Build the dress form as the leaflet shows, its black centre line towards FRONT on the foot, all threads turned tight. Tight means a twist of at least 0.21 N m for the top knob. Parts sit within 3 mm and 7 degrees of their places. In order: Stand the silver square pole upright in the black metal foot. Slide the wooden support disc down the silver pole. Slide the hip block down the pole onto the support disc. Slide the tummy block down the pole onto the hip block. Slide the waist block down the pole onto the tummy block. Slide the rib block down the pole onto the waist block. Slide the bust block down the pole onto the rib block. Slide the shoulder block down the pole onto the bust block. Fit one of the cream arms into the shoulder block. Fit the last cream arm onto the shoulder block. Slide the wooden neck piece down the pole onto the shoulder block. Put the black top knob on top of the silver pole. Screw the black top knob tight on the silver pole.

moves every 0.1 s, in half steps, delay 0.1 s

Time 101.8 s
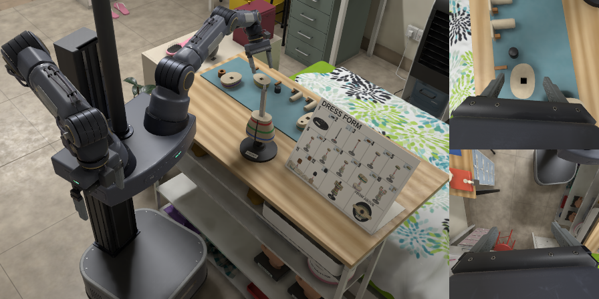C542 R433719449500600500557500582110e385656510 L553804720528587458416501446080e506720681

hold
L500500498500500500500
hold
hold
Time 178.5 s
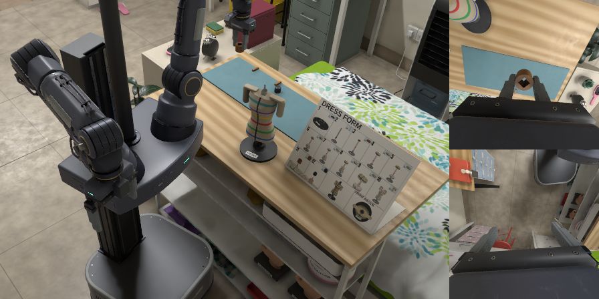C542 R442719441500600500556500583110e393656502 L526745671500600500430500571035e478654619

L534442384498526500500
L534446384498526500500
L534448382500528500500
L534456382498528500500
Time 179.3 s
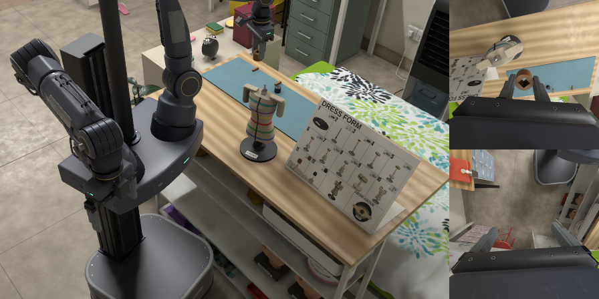C542 R442719441500600500556500583110e393656502 L539728625500600501462499592035e464653615

L523554425498532498500
L513568457498524498500
L505554483
L502526498
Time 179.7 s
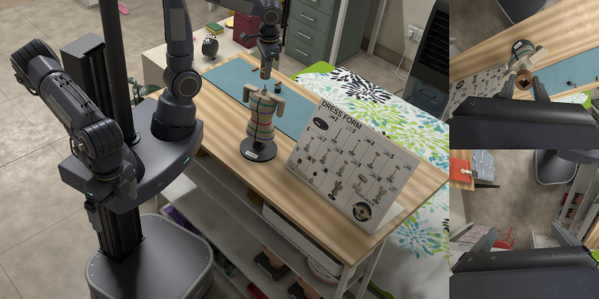C542 R442719441500600500556500583110e393656502 L543739611500600500481500598035e470653619

hold
L498502500
hold
hold
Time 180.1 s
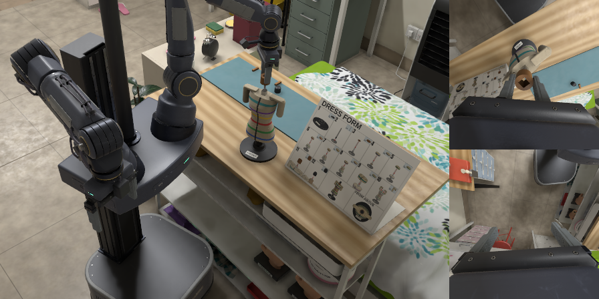C542 R442719441500600500556500583110e393656502 L543740611500600500481500598035e471653619

L500498502
L500500502
L500508502
L499516504
L499528504
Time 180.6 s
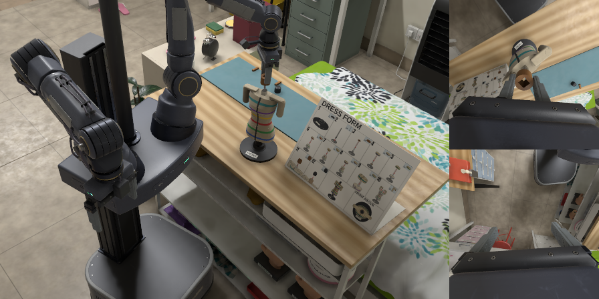C542 R442719441500600500556500583110e393656502 L544741611500600500481500598035e472654620

L498538502
L500542502
L500540502
L498532502
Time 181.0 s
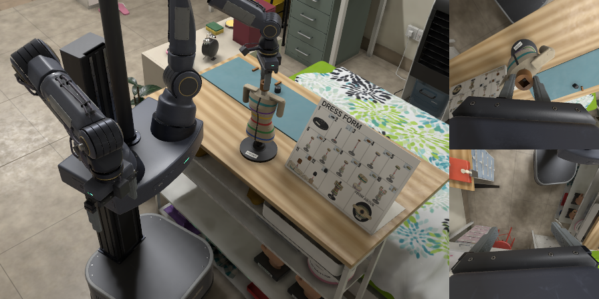C542 R442719441500600500556500583110e393656502 L544750611500600500481500598035e476654621

L498524500
L498512500
hold
hold
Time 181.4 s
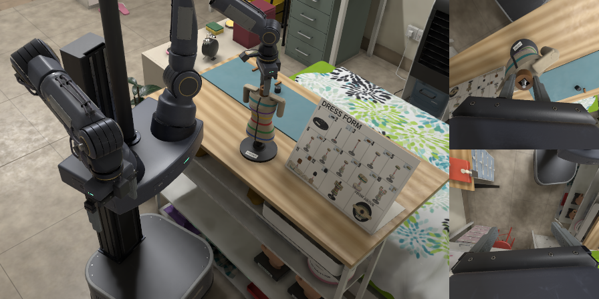C542 R442719441500600500556500583110e393656502 L544753611500600500481500598035e477654622

hold
L500500502500500500514
hold
hold
L498500500
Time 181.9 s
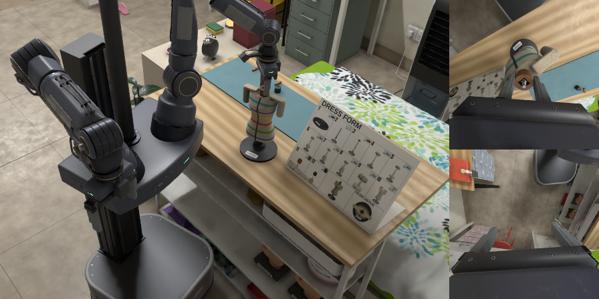C542 R442719441500600500556500583110e393656502 L544753611500600500481500598049e477654622

L498498500
L498488500
L498474500
L498454500
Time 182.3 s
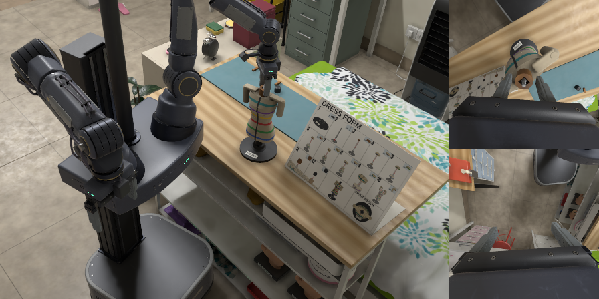C542 R442719441500600500556500583110e393656502 L543750611500600500481500598049e476654621

L501436506500498500500e470496481
L507424529500488500500
L514426558500476500495
L524472589500470500500
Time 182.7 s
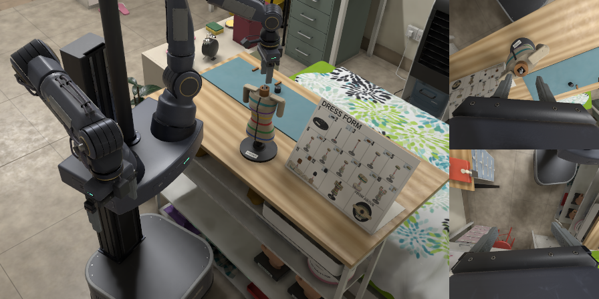C542 R442719441500600500556500583110e393656502 L545737617500600500473500596049e471653618

L530524611500468500500
L533562620500470502500
L533572616500472500500
L530578613502474500500
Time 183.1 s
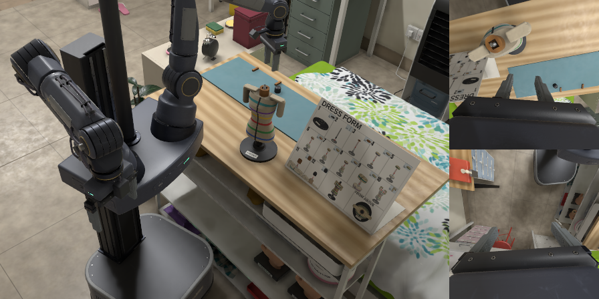C542 R442719441500600500556500583110e393656502 L552746639499600499453500588044e482655623

L527580607502476500500
L527586605502478500500
L528586603502478498500
L528590603502476498500
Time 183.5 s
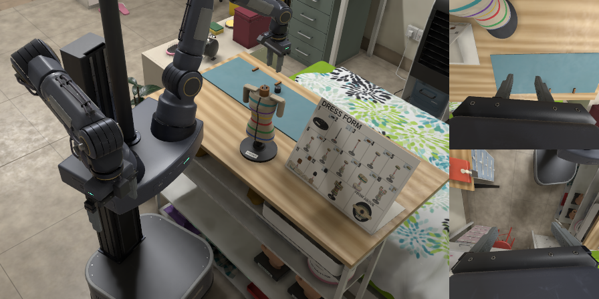C542 R442719441500600500556500583110e393656502 L558764663499600500438500578044e497662633

L528590603500476498500e565562570
L528592603500478500500
L528592603502478500500
L527590597502476498500
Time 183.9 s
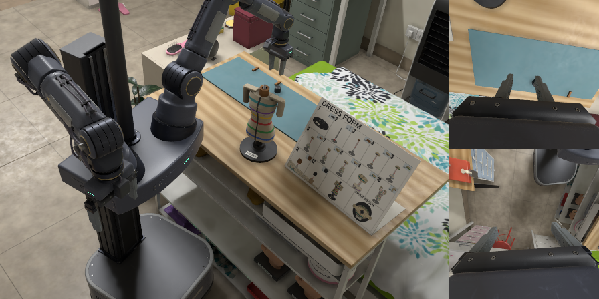C542 R442719441500600500556500583110e393656502 L564781682499600499427500569044e511677647

L527588595502476498500
L525588595502474498500
L523584587502476500500
L518564566500476500500
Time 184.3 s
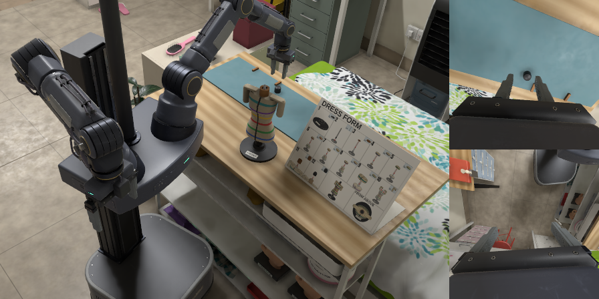C542 R442719441500600500556500583110e393656502 L569798701499600500417500555044e520696658

L514546546500478498500
L508522525502486498500
L501508508
hold
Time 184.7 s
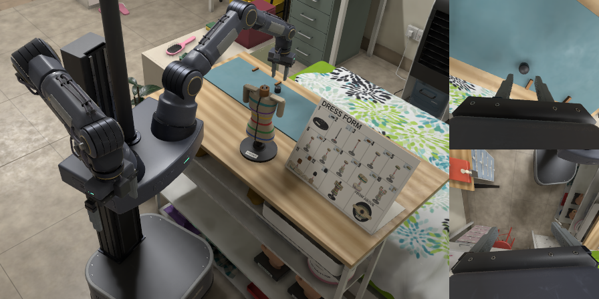C542 R442719441500600500556500583110e393656502 L571805707500600500411500546044e522705662

hold
L500512498
L500528498
L499544496
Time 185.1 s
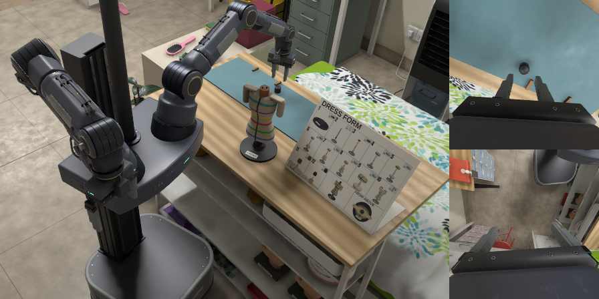C542 R442719441500600500556500583110e393656502 L571808707500600500411500546044e523706662

L498550498
L498552498
L498546498
L500534498
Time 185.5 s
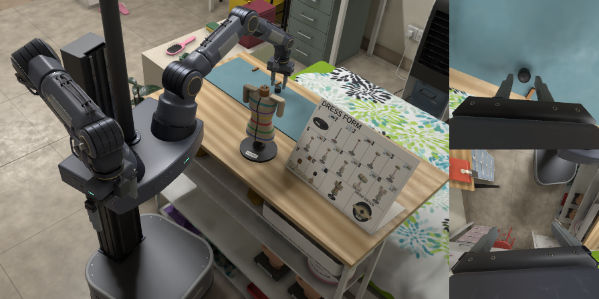C542 R442719441500600500556500583110e393656502 L571819707500600500411500546044e525713663

L498524498
hold
L498502500
hold
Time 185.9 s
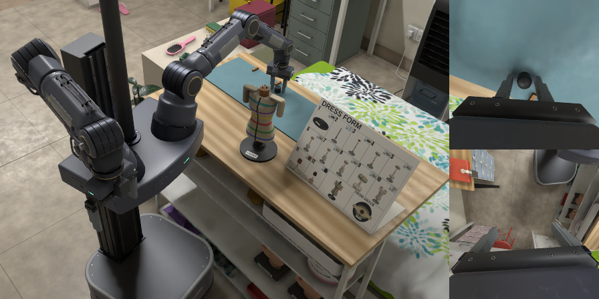C542 R442719441500600500556500583110e393656502 L571821707500600500411500546044e525715664

hold
L498496498500500500460
L498496498500500500460
L498498498500500500460
hold
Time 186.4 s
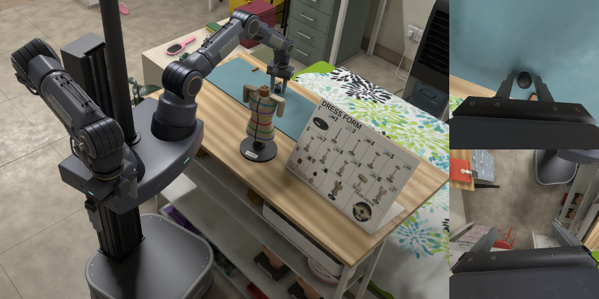C542 R442719441500600500556500583110e393656502 L571821707500600500411500546043e525715664

L498498500500500500464
hold
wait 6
L500496498
L500486498
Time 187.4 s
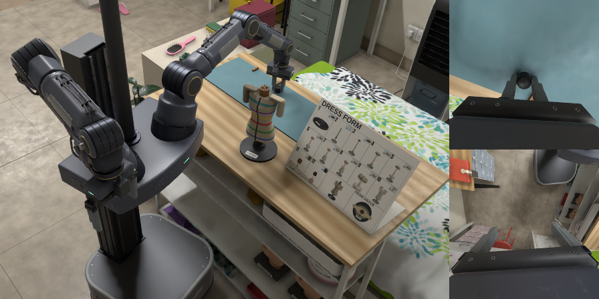C542 R442719441500600500556500583110e393656502 L571821707500600500411500546029e525716664

L498474498
L498458500
L498442498e485462497
L498418498500496500500
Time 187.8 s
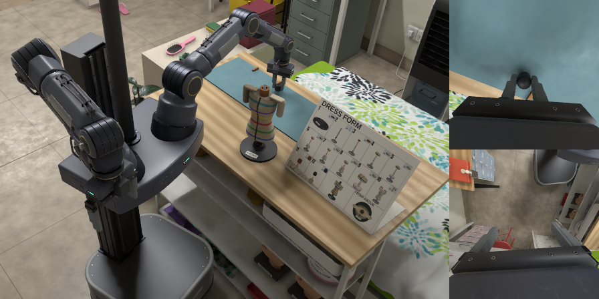C542 R442719441500600500556500583110e393656502 L571815707500600500411500546029e524710663

L495402493500490500500
L492386475500480500500
L486382454500470500500
L481384436500466500500
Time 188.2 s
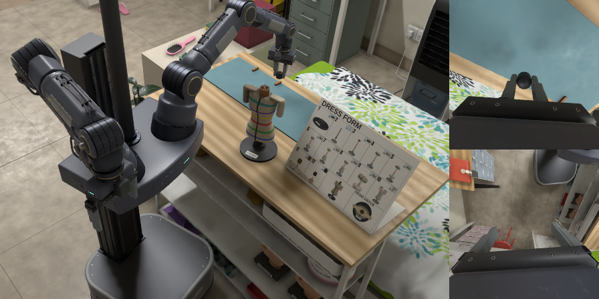C542 R442719441500600500556500583110e393656502 L570795704500600500407500537029e519694657

L477386425500464500500
L473396415498464500500
L474400409498464500500
L473406405498464500500
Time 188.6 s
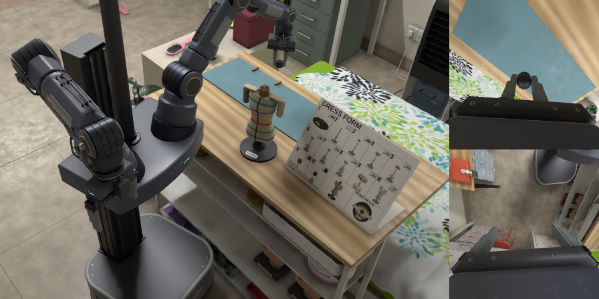C542 R442719441500600500556500583110e393656502 L565773688500600500401500513029e511674643

L471412404500464500500
L468416400500462500500
L469416396498462500500
L469420396498462502500
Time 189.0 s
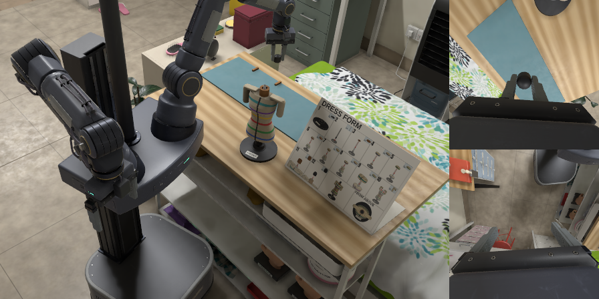C542 R442719441500600500556500583110e393656502 L560755668501600501401501486029e497661631

L469424392498462502500
L468428388500462500500
L468430386500460500500
L467436384498456500500
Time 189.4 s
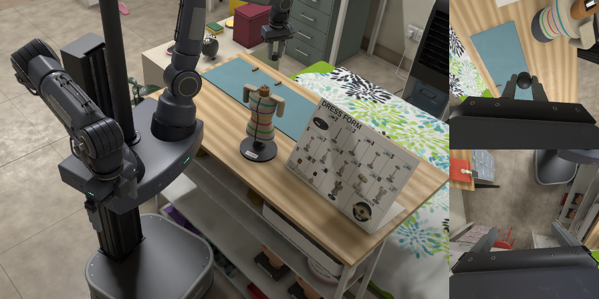C542 R442719441500600500556500583110e393656502 L553740646500600501408501461029e481655624

L467444382498454500500e439490476
L464462378498450500500
L465484380498448500500
L473528405498450500500
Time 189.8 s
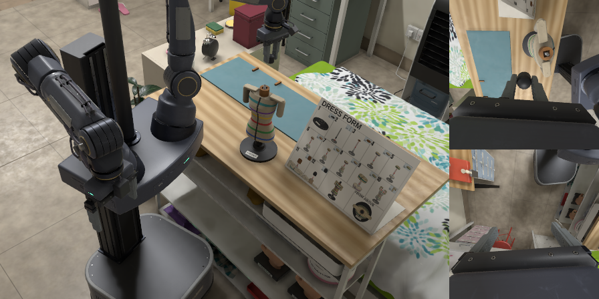C542 R442719441500600500556500583110e393656502 L546731622500600501426500433029e469654620

L483562440498460500500
L493564473498476502500
L498540490
L500518500
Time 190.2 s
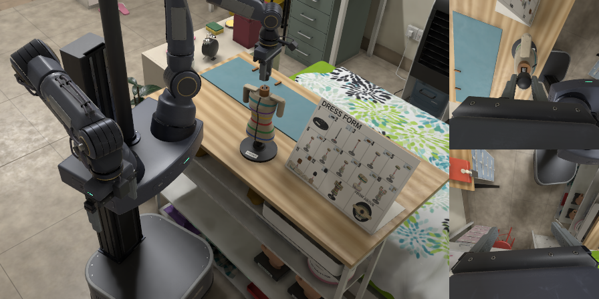C542 R442719441500600500556500583110e393656502 L543741611499600500444500417029e472654621

L500506500500500498500
hold
hold
L498498502
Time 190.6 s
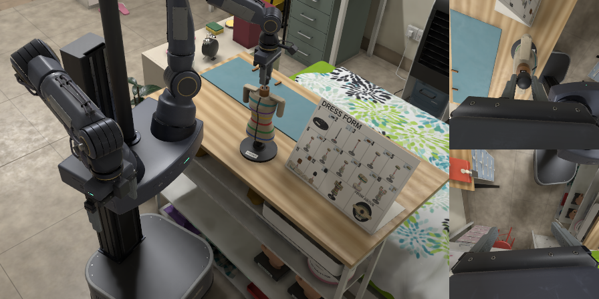C542 R442719441500600500556500583110e393656502 L543742611500600500444500417029e472654621

hold
L498500502
L500506502
L503510504
L503512504
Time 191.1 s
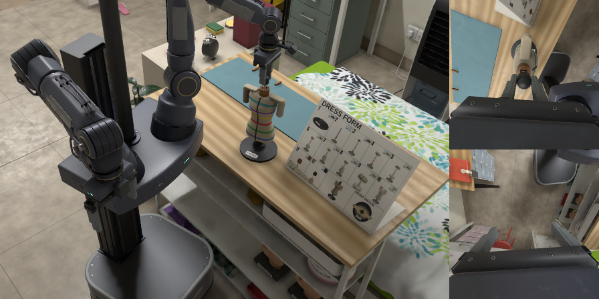C542 R442719441500600500556500583110e393656502 L543743611500600500444500417029e472654621

L500512502
L498512500
L498510500
L498510502
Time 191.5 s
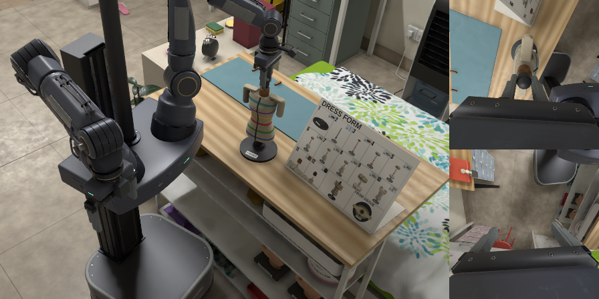C542 R442719441500600500556500583110e393656502 L544746611500600500444500417029e474654622

L498508502
hold
hold
hold
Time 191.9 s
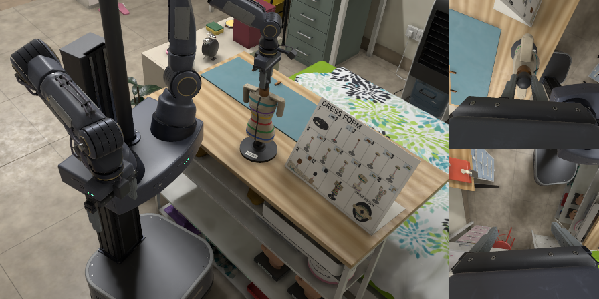C542 R442719441500600500556500583110e393656502 L544747611500600500444500417029e474654622

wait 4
L498498500500508500500
L500498500500544500500
L500498502500584500500
L500498502500606500500
L498500500500612500500
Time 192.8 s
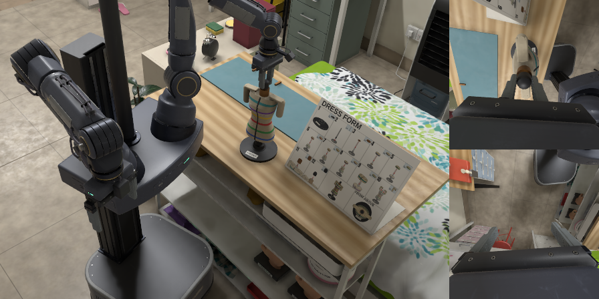C542 R442719441500600500556500583110e393656502 L544747611500600500412500453029e474654623

L498500500500614498500
L498500500500614498500
L500500502500612500500
L500500502500614500500
